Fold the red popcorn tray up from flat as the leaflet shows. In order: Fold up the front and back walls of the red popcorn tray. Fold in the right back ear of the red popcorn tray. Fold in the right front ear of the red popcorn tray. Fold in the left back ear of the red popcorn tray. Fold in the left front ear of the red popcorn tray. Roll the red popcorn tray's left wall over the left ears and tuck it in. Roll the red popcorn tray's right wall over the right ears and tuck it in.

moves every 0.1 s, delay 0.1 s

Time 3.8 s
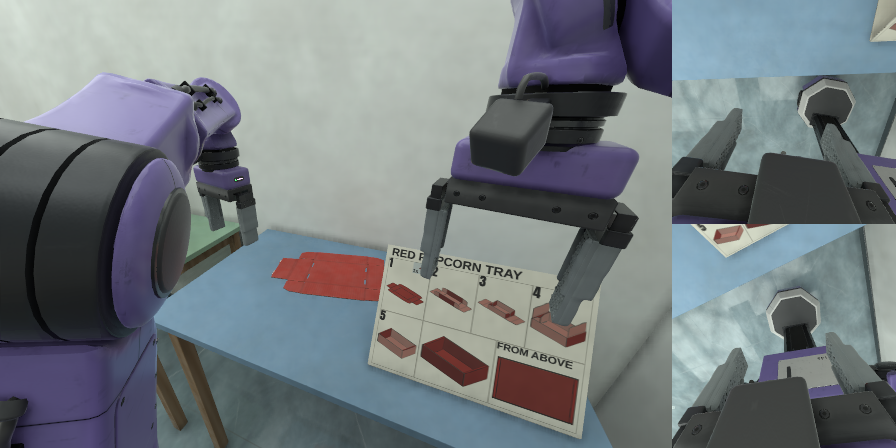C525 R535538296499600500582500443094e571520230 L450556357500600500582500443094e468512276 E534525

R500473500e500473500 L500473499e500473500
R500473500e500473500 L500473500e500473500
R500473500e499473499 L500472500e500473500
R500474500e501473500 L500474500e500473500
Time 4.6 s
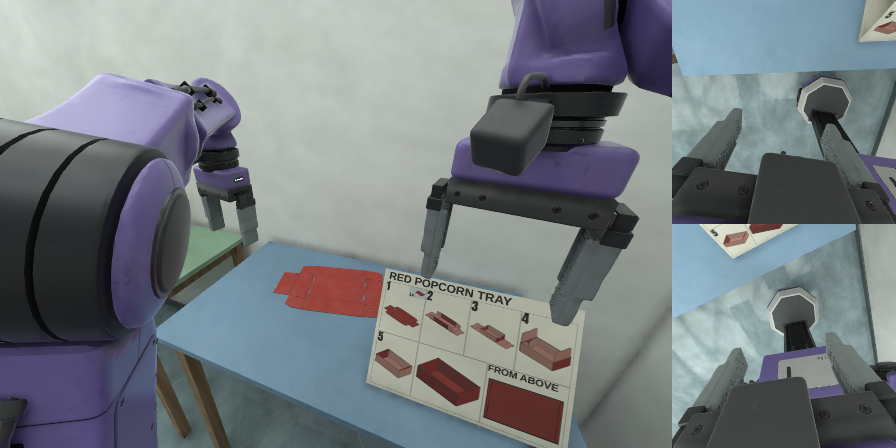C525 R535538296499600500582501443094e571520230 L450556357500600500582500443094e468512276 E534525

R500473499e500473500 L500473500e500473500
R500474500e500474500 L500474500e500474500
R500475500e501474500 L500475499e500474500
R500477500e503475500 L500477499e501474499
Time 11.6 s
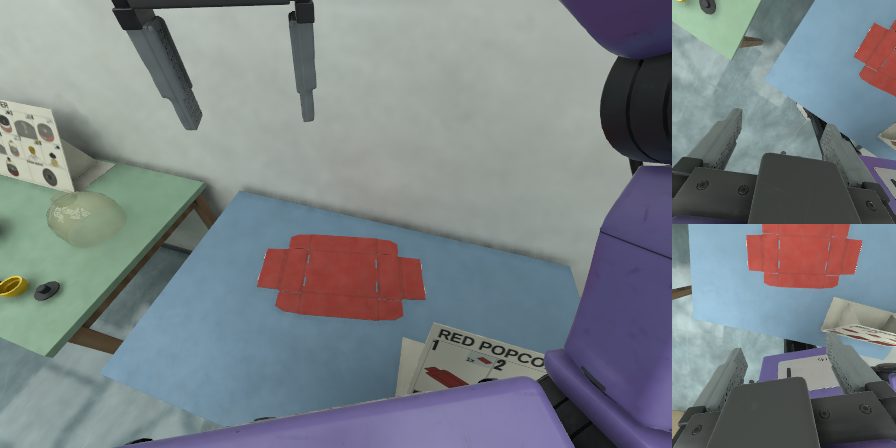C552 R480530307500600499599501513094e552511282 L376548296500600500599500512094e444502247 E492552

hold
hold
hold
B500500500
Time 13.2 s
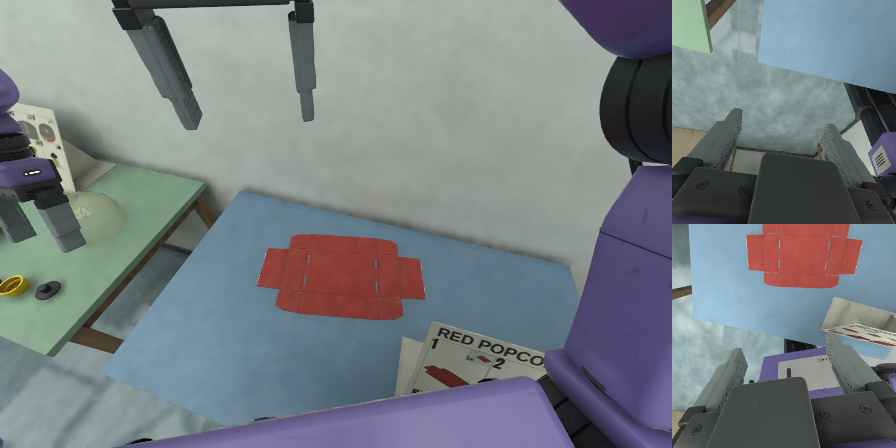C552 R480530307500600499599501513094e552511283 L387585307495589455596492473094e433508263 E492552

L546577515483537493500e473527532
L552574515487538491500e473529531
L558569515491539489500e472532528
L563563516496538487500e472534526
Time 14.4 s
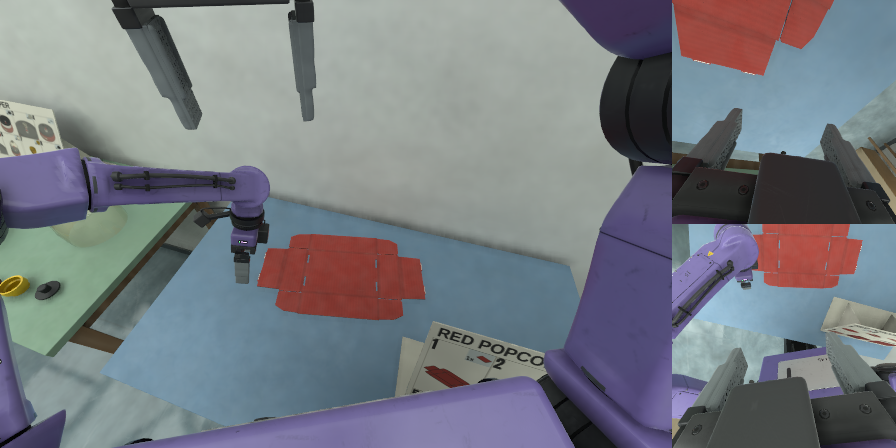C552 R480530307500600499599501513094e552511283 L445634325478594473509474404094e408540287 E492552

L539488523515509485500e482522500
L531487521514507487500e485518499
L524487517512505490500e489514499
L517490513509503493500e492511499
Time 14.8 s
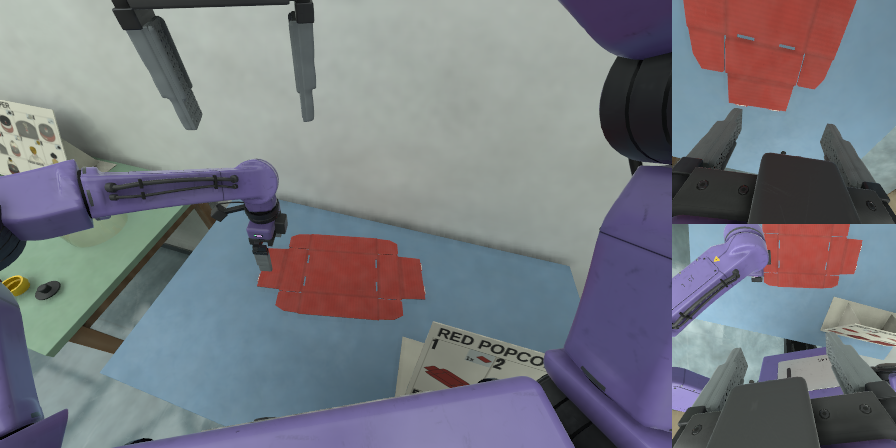C552 R480530307500600499599501513094e552511283 L461631333495600494492493401094e402548288 E492552

L510493508505501495500
hold
L502499501501500499500
hold
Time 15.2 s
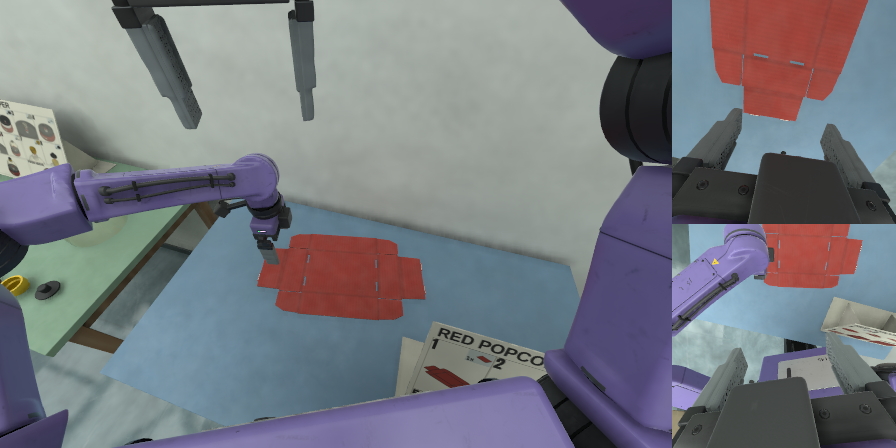C552 R480530307500600499599501513094e552511283 L464628336500600500490500400094e400551288 E492552

hold
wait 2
R500501503501501500500
R501502508503503500500
R501504514506505500500
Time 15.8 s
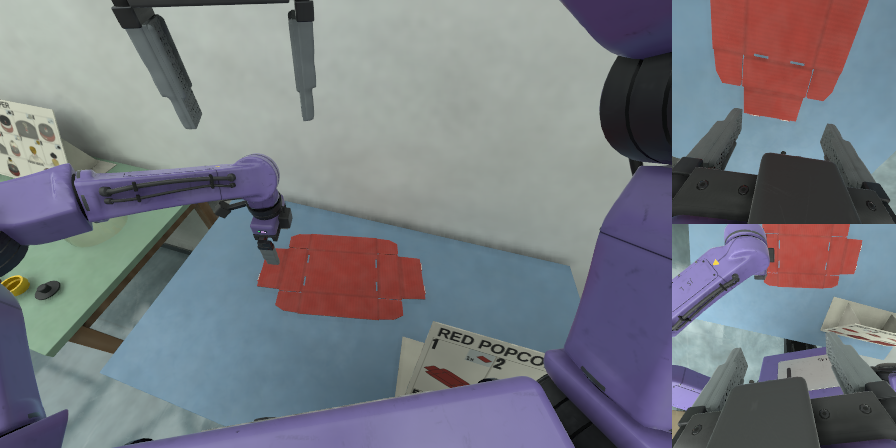C552 R480530307500600499599501513094e552511283 L465629336500600500490500400094e400551288 E492552

R502506521510507500500
R503507527513509500500
R503508534516511501500
R503508540519513502500
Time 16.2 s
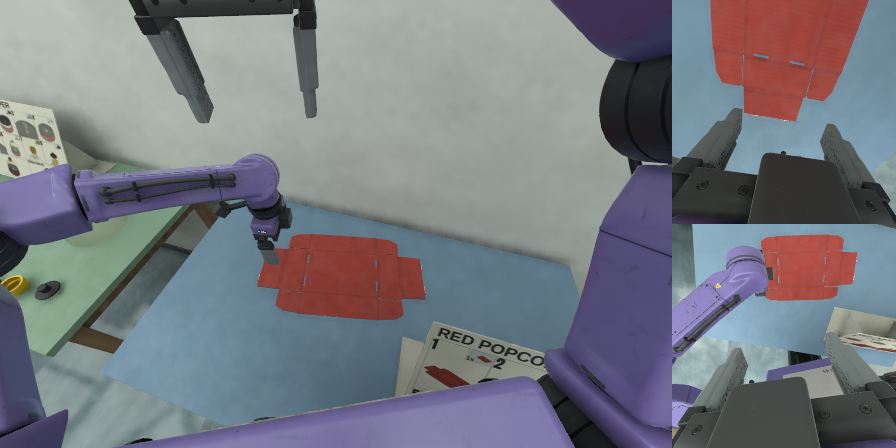C552 R481531313500600509600499505094e553511283 L465629336500600500490500400094e400551288 E492552

R502507545522515504500
R501505549524516506500
R500502552527516509500
R498499554528515512500e513505508
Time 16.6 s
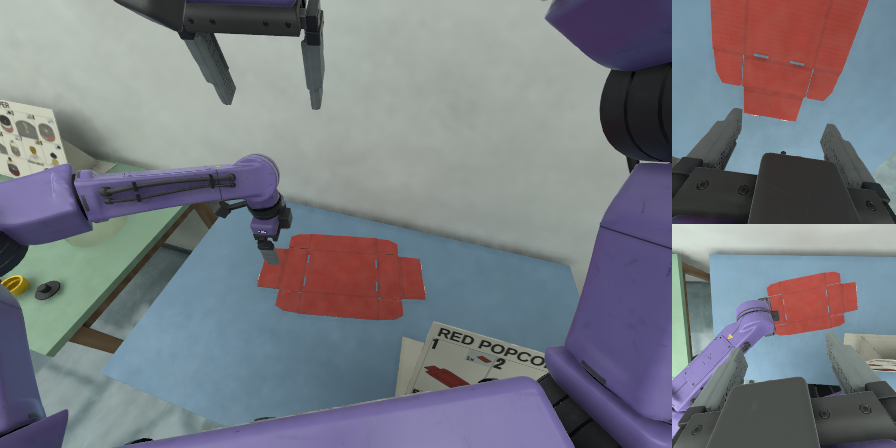C552 R482534328501595532599503488094e556513286 L465629336500600500490500400094e400551288 E492552

R494496554530513515500e514505508
R491492553531511518500e515506509
R486488549531508522500e516507510
R480484543531504526500e517509510
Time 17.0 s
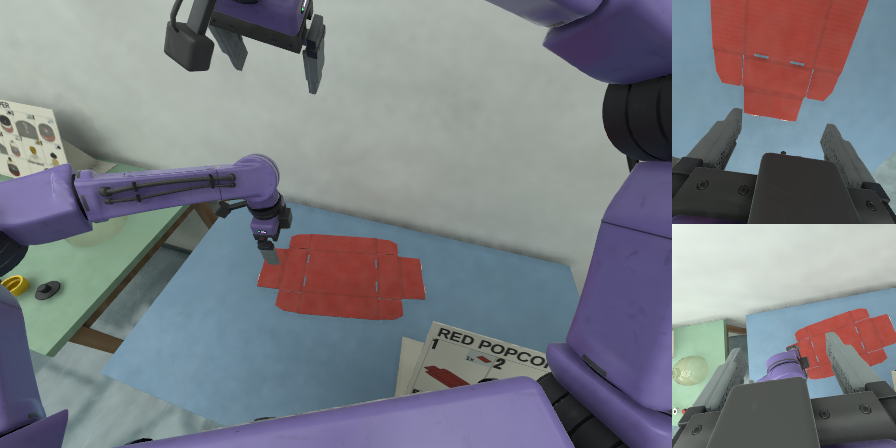C552 R481534344497581558595520477094e560514289 L465629336500600500490500400094e400550288 E492552

R474482535529500530500e518510510
R469482524526494532500e518511511
R464482512523488534500e520511511 L500499500
R459485498518482535500e520512511
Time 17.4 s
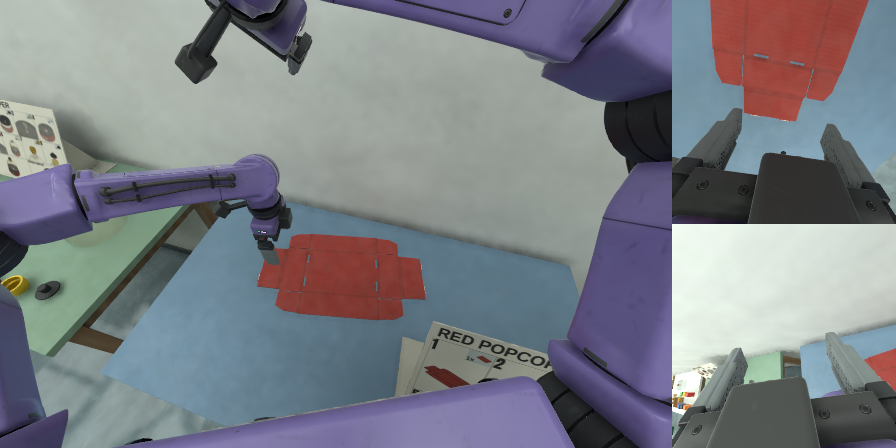C552 R473528359478549584580558487094e565518292 L465629336500600500490500400094e400551288 E492552

R456489484514476534500e521513510
R459491475512470529500e522514510
R471492479518466517500e526515508
R487494490528466501500e530516506
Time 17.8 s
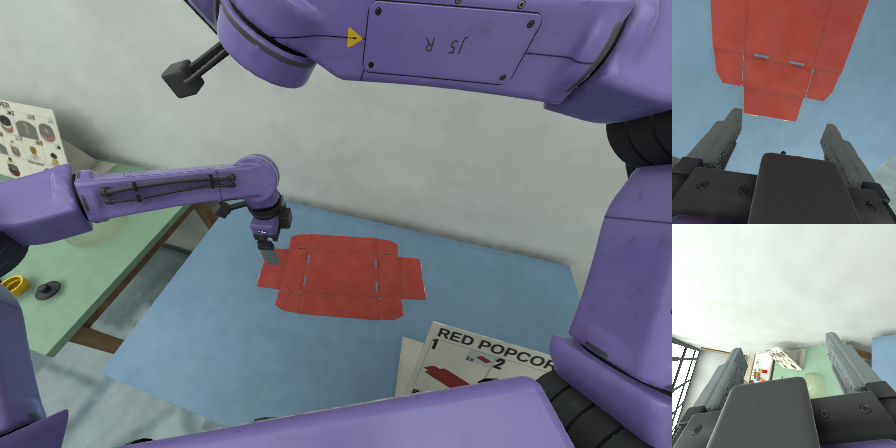C552 R459524357445517582552584517094e572522295 L465629336500600500490500400094e400551288 E492552

R502505499537469487500e532516504
R513521501540471478500e533516502
R520542499539472471500e533517500
R526562497535472465500
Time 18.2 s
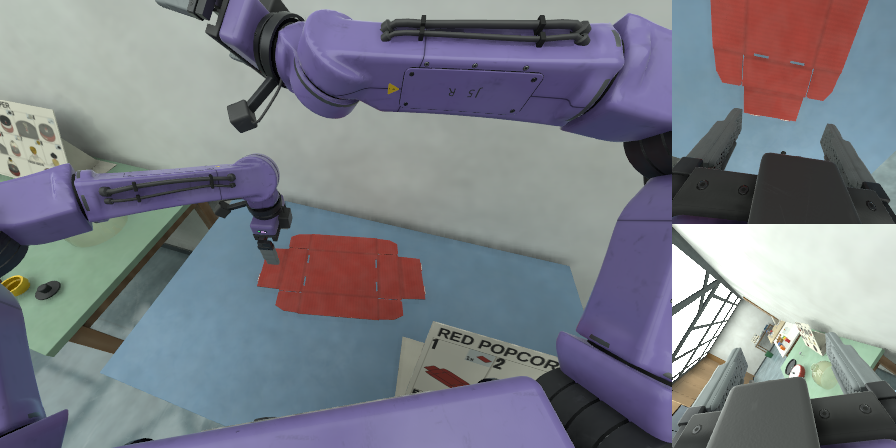C552 R457524355419497558542566563094e581526296 L465629336500600500490500400094e400551288 E492552

R534581495531473461500
R543594494525474459500e529518497
R551604492518476458500e527518497
R558608489510478457500e524517496
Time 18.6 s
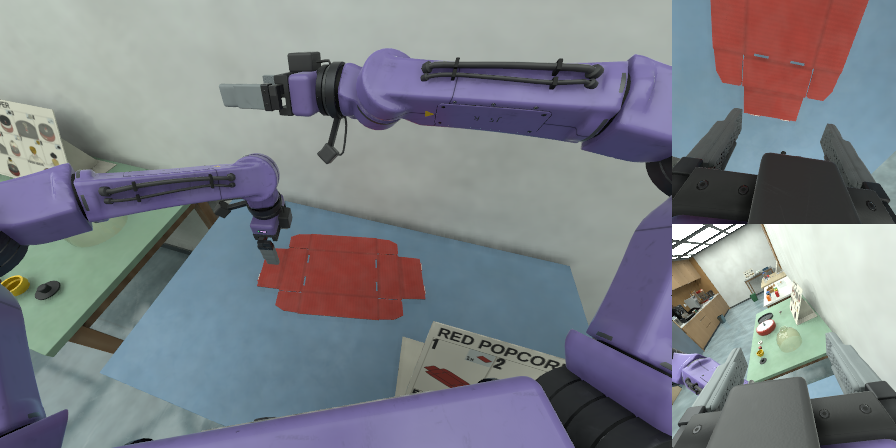C552 R467547353407517532535519592094e592532296 L465628336500600500490500400094e400550288 E492552

R566609487504481457500e521516496
R572604486500484457500e519515496
R577597486498487458500e518514496
R579587486497490459500e515513496
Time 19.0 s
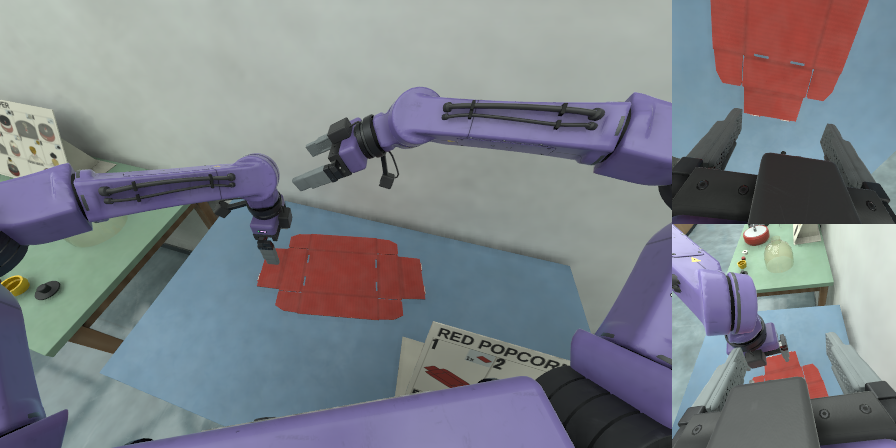C552 R487583349419558514516499599094e600538294 L465628336500600500490500400094e400550288 E492552

R578577485495494461500e514513496
R575565485494497463500e511512497
R570554485494500466500e509510497
R565544488496501469500e508509497
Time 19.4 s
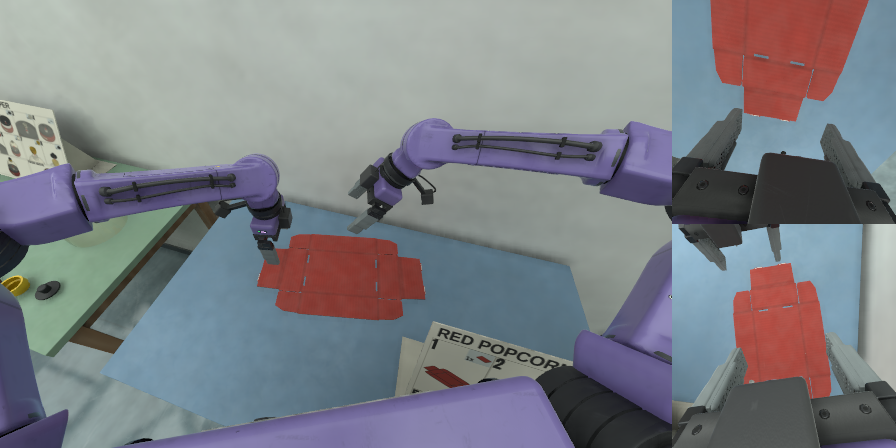C552 R513610343451587504506499600094e606544293 L465629336500600500490500400094e400551288 E492552

R559535490497502473500e506508498
R552528493498502476500e506507498
R544521495499502480500e504505499
R536516496500501483500e503504499
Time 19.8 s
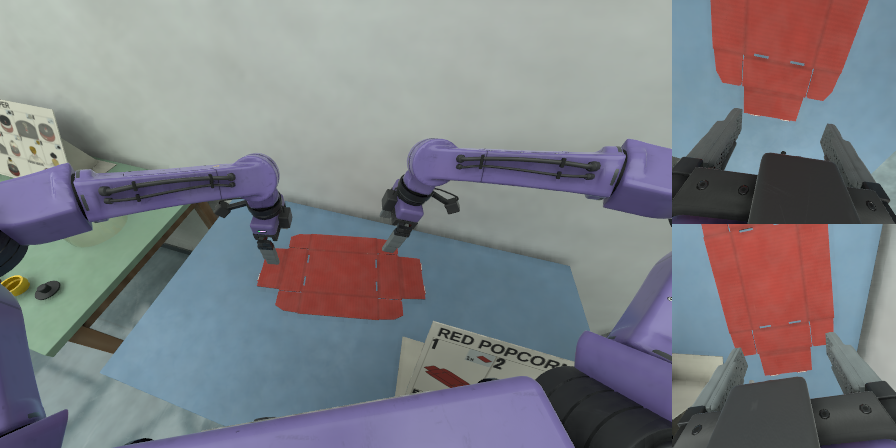C552 R533623339481598500508502600094e609547291 L465628336500600500490500400094e400550288 E492552

R527511498501501487500e503503499
R519507499501501491500e501502500
R511504499500500494500e501501500
R505502499500500497500
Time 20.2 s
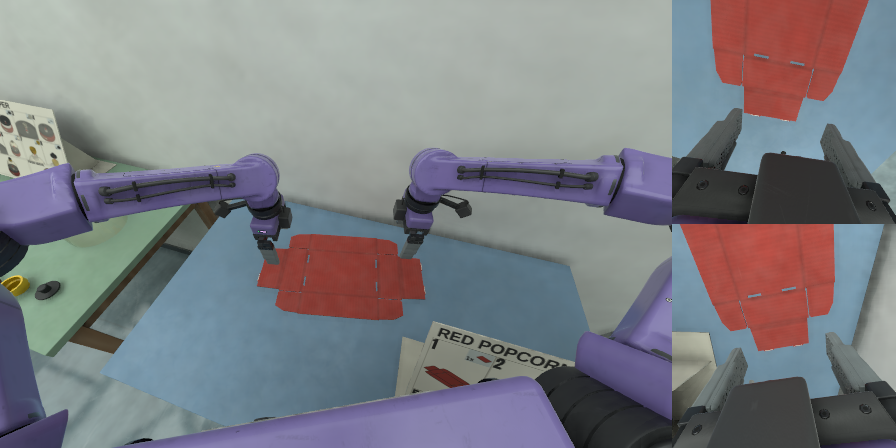C552 R544628338497600500510500600094e610548291 L465628336500600500490500400094e400551288 E492552

hold
hold
R500499500
hold
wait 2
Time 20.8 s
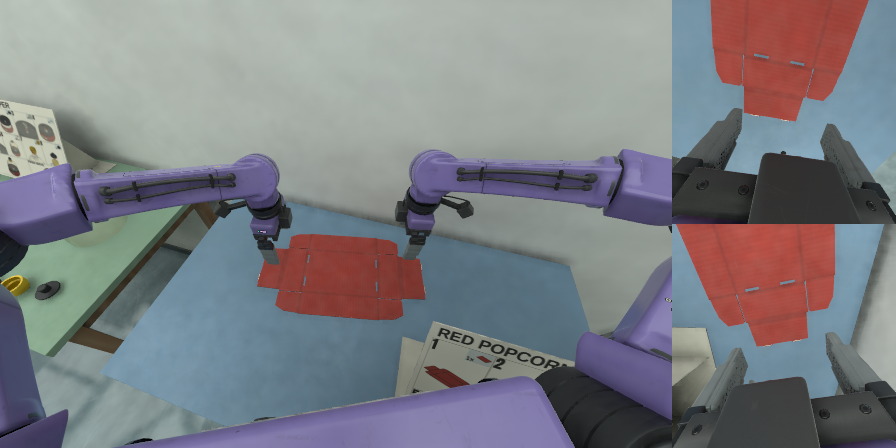C552 R545628338500600500510500600094e610548291 L465628336500600500490500400094e400550288 E492552

R486513511 L514513489
R472526522 L528527478
R461537530 L540538469e520512516
R457540533 L542541467
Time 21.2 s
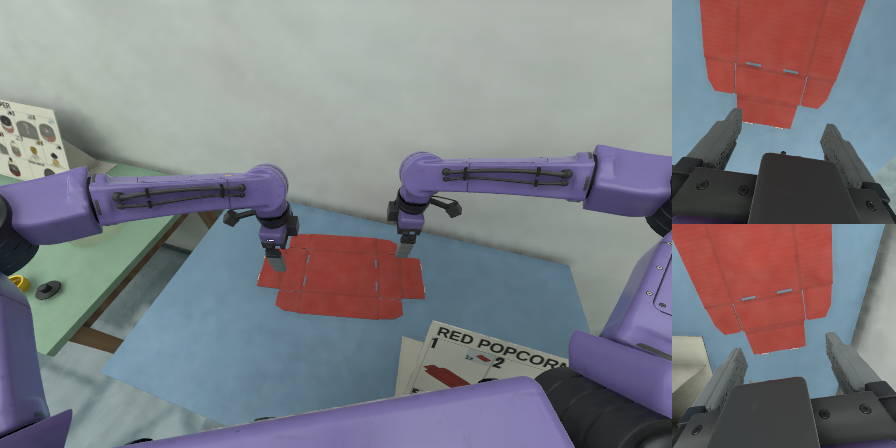C552 R540633343500600500510500599094e606548296 L470634332500600500490500400094e402551290 E492552

R456541533 L544541467500501499500
R456541531500499501500e450527533 L545541468501502499500
R455541527499497501500e449532529 L547541472502504499500
R454543523498495501500e449536524 L548542475503505499500
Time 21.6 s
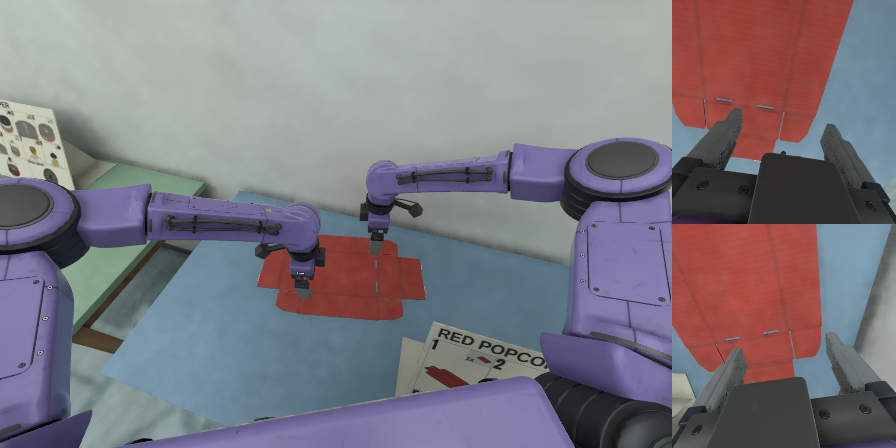C552 R526647353501600498509501600094e589554309 L485648321500600500489500401094e412556295 E492552

R453545521498493501500e448539519 L549543479504506499500
R455543519498493501500 L547541481504506499500
R468531513498495501500 L534528486
L518514492
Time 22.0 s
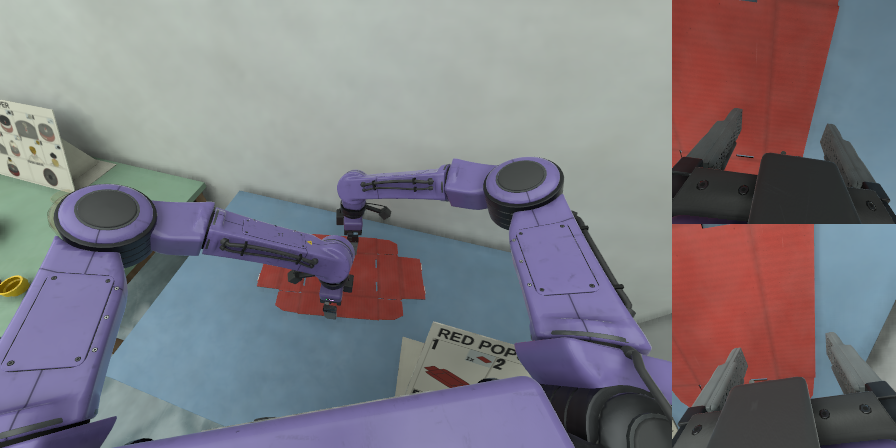C552 R511662360501600495502505600094e571566316 L501662313501600504483504402094e427564300 E492552

R494505502 L506504497501501499500
hold
hold
hold
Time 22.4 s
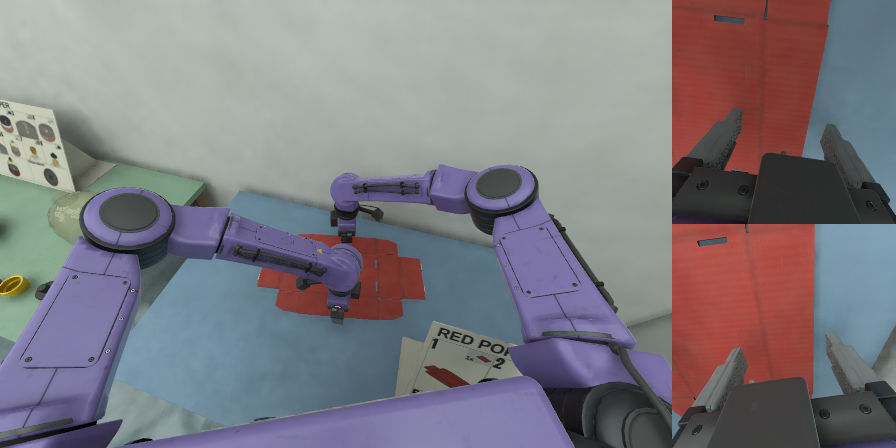C552 R508664362500600494501506600094e566571317 L504664312501600505481505402094e431566302 E492552

hold
R499509499 L498509503e501510501
R497517497 L497518505e500515501
R497519496 L497520507
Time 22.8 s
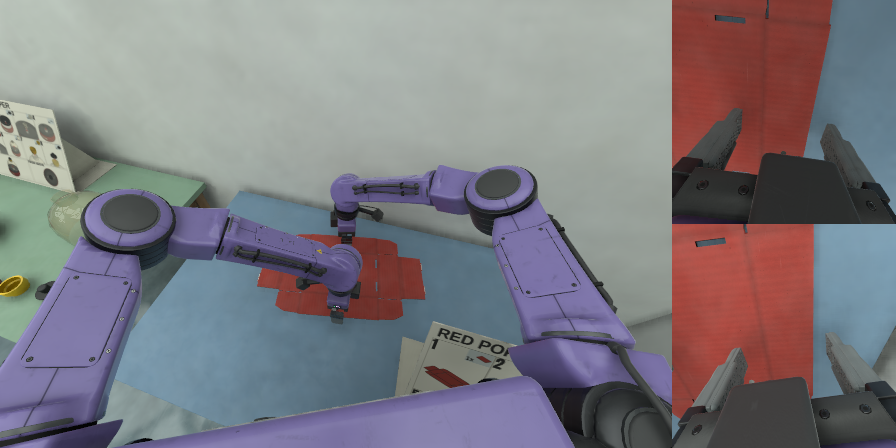C552 R508666362500600494501506600094e566571317 L503666313501600505481505402094e431567302 E492552

R497514494 L499514507
R498507491 L501506511
R499502486501500501500 L502502513500500501500
R500499487502500506500 L502500514500500506500
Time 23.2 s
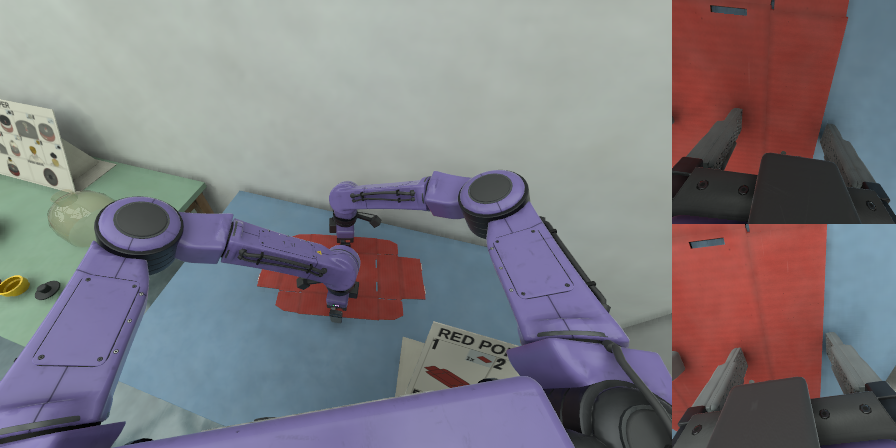C552 R507670359500600495501505600094e565573317 L503670315501600504481504402094e432570302 E492552

R499497490503501511500 L501497512500499511500
R496496489502506511500 L498494513500493511500
R494494488501511508500 L496493513501488509500e514495500
R493493488498510504500e507496499 L495490513503488505500
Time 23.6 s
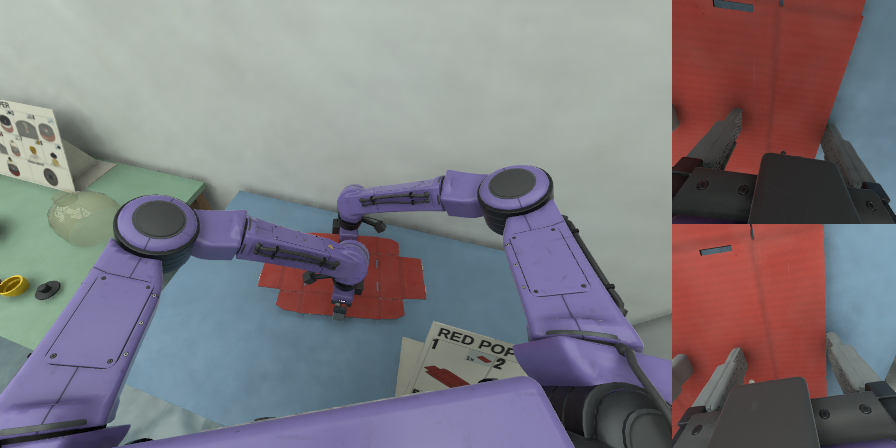C552 R507668359490599502507498600094e570570316 L503669316491600500485499401094e437570302 E492552

R493492487495505502500 L495488513505494502500
R495491488493501501500 L497485513507498500500
R497492488491499501500 L499484513508499500500
L500487512
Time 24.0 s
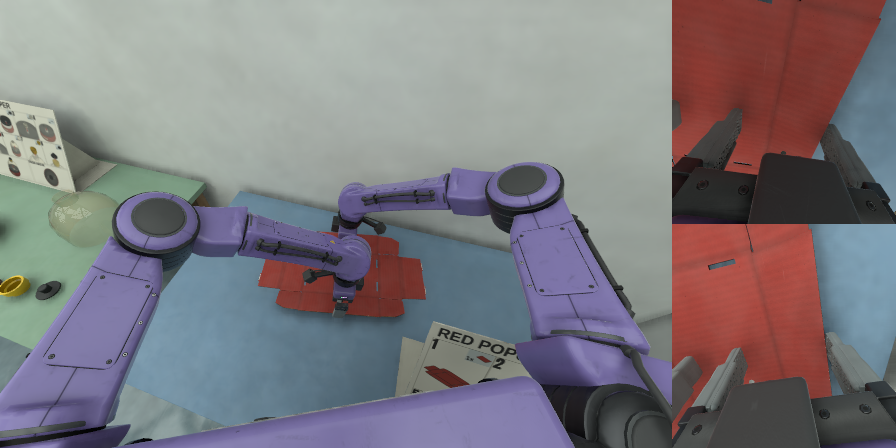C552 R506665358488599502513499599094e573569316 L502666317488599501492500400094e439568302 E492552

R498500491 L500493511506499500500
hold
R498503492496500501500
hold
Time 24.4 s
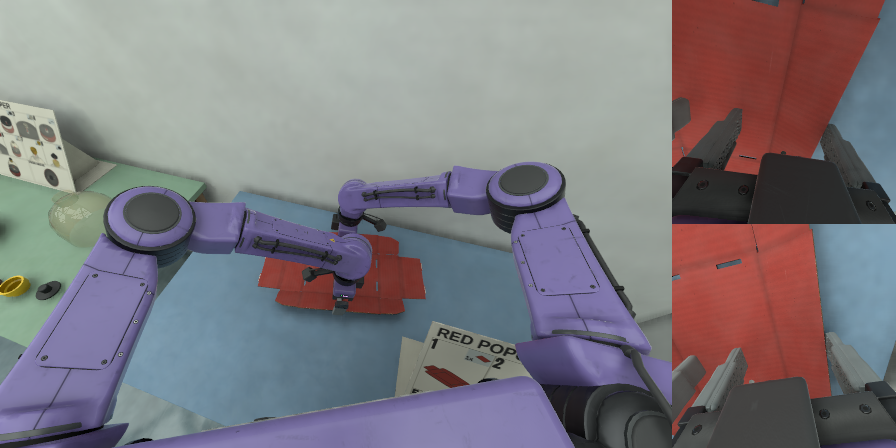C552 R506663358488599499512502599094e573568316 L502664318488599504492503400094e438566302 E492552

hold
hold
R497508491 L498505503
R497513490 L497511497
R495516485 L495514490
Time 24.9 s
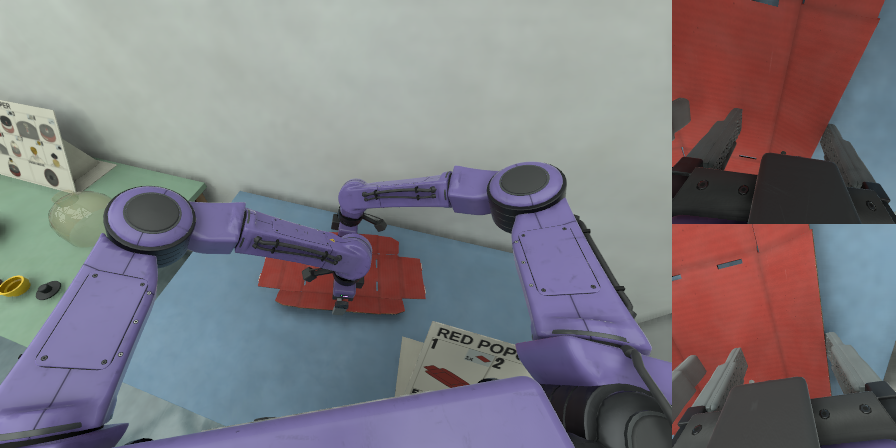C552 R506663358488599499512502599094e573568316 L502664318488599504492503400094e438566302 E492552

R494515480 L494511489
R495510481 L495506493
L497502499
hold
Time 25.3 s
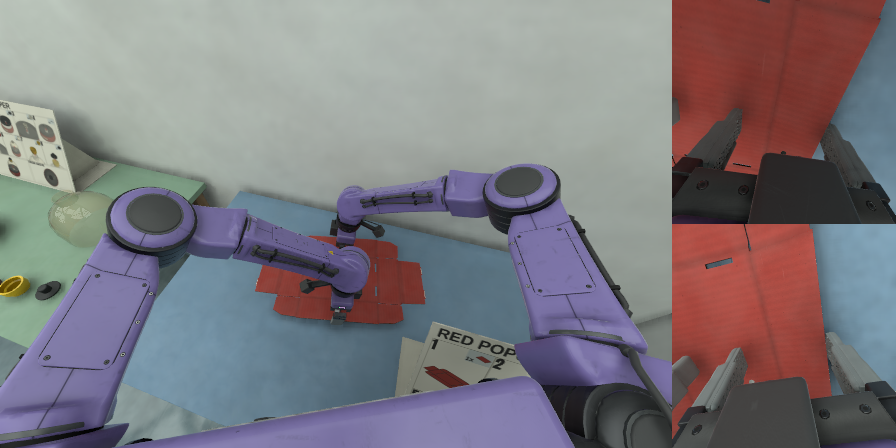C552 R505667355487599499512503599094e572569316 L501668312488599504493503400094e438566302 E492552

hold
hold
R500504497496499493500 L500501503502501493500e483505500
R501504501496497488500 L500501498501503488500
